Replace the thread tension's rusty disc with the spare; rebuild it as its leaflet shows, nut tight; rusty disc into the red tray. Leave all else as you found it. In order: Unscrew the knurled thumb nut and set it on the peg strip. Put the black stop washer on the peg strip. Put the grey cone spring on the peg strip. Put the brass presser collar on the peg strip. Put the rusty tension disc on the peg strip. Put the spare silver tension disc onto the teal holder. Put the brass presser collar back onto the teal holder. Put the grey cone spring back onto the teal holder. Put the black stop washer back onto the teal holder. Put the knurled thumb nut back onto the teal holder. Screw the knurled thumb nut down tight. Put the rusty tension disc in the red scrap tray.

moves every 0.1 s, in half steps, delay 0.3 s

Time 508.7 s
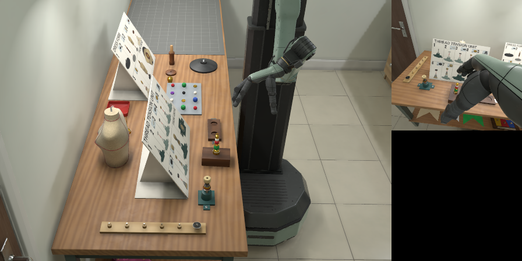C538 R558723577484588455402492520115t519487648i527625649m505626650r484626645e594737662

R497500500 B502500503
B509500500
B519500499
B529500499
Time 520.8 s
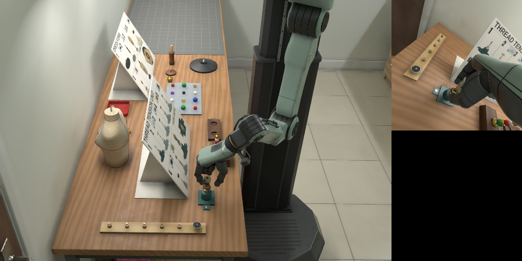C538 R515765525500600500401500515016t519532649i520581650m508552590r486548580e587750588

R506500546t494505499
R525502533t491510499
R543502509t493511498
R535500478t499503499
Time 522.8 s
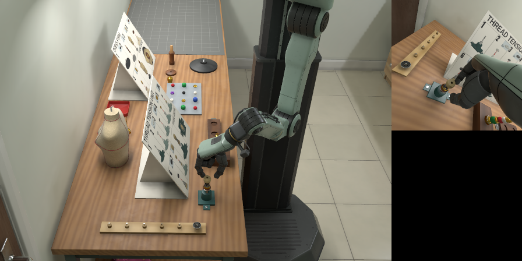C538 R517765533500600500401500515014t517534648i521581650m508553590r486548580e590752594

R456498496i501492499
R463498520i500499500
R484498536
R497500545
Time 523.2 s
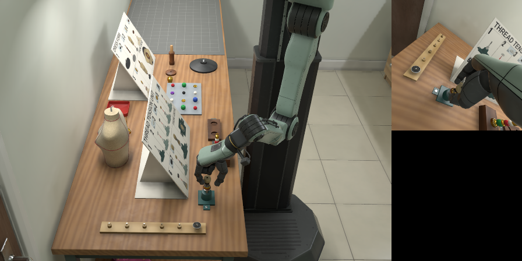C538 R515765525500600500401500515016t519531649i520581650m508552590r486548580e587750587

R506500546t494504499
R525502533t491509499
R541502508t494511498
R534500480t499503500
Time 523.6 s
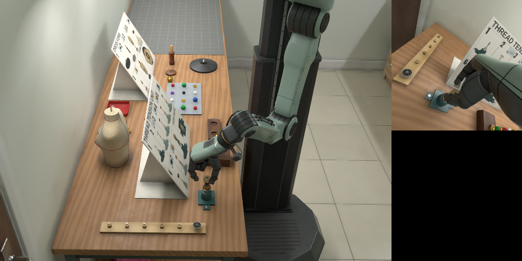C538 R511765530500600500401500514023t526524650i521580650m508552590r486548580e586751590

R517500463t502499500i500501500
R505500455
R497502453i501494499
R474502471i501490498
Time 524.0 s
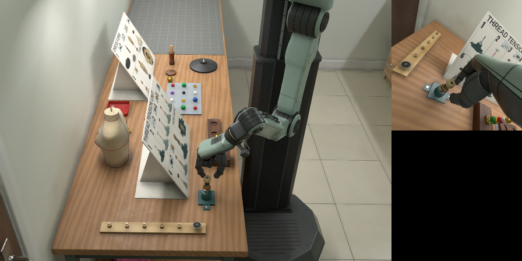C538 R517765533500600500401500515014t517534648i520581650m508552590r486548580e590752594

R456500496i501492498
R465498522i500498500
R483498537i500501500
R496498544
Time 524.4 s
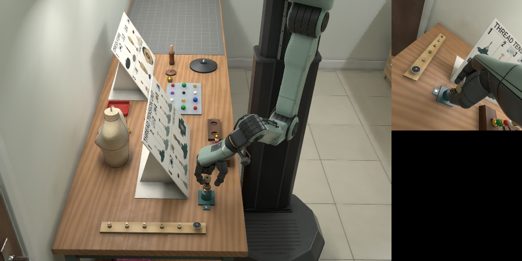C538 R515765525500600500401500515016t519532649i520581650m508552590r486548580e586750587

R504500542t494504499i500501500
R514502515t491509499
R518502481t493511498
R515502476t497508498
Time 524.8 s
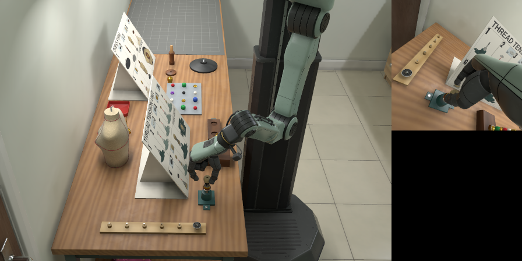C538 R511764530500600500401500514023t527524650i521580649m508552590r486548580e586751589

Rt499505499
Rt501503500
Rt502502500
R497498498
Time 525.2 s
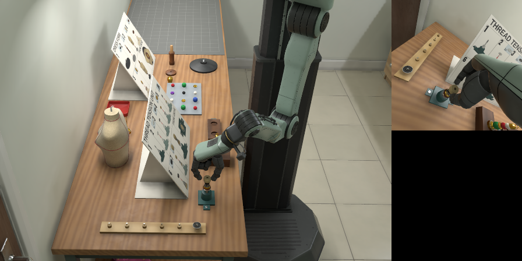C538 R514765530500600500401500515014t516533648i521580650m508553590r486548580e588751590

R487500481t502500500
R477502471t503500500
R480500493
R489500526t503502500
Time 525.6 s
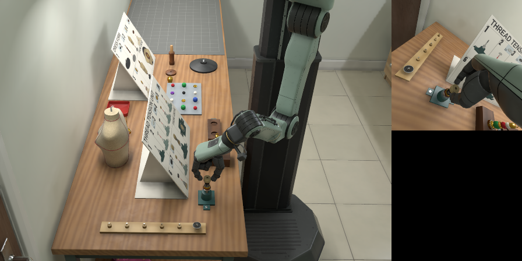C538 R514765530500600500401500515013t517534648i521580650m508553590r486548580e587751590

R497500545
R505500548t495506499
R525502533
R542502510t491512498
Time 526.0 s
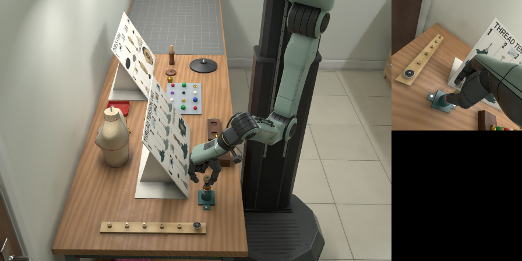C538 R510765528500600500401500514019t525529649i521580650m508553590r486548580e586750588

R534500483t497504499
R517500463t500499500
R504500454t501497500
R495502455t501497501
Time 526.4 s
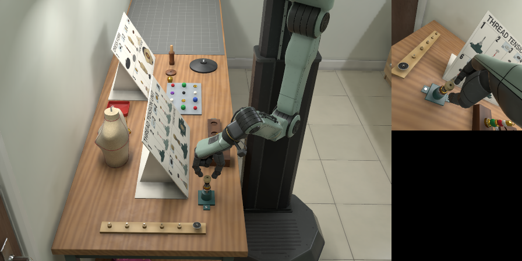C538 R516765535500600499401500515013t519534648i521581650m508553590r486548580e590752594

R474502471i501490499
R457500494i501492499
R466498520i500498500
R483498537i500501500
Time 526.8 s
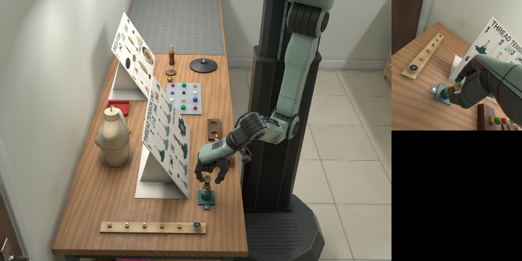C538 R517765526500600500401500515017t519532648i520586650m508552590r486548580e588751589

R496500544
R506500546t494504499
R525502533t492509498
R541502508t494510497
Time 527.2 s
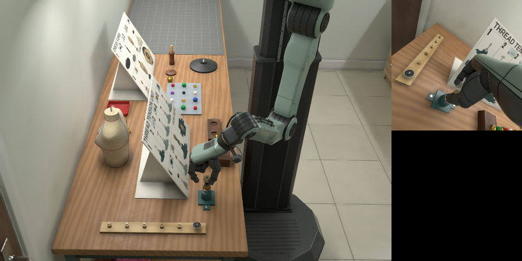C538 R510765528500600500401500514019t525528650i521580650m508552590r486548580e585750588

R534500480t499503499
R517500463t501499500
R505500455t502498501
R495502455
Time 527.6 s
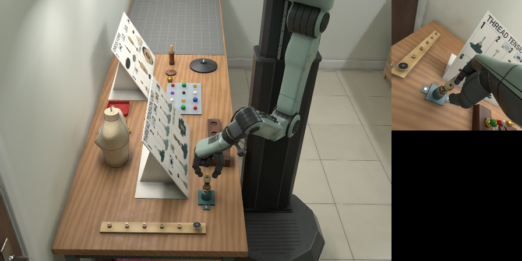C538 R515765534500600499401500515015t518533648i521580650m508553590r486548580e590752594

R475502472i501490499
R456500496i500492499
R464498519i500498500
R484498536i500501500
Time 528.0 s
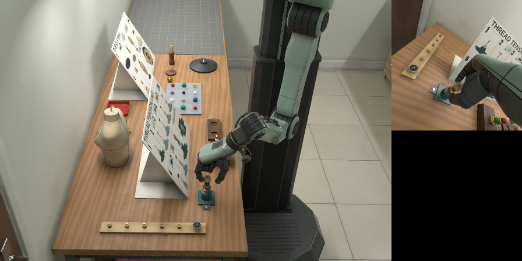C538 R517765526500600500401500515018t519532648i520585650m508552590r486548580e588751589

R497498545
R503500544t494504499
R512500514t492509498
R520500480t494511498
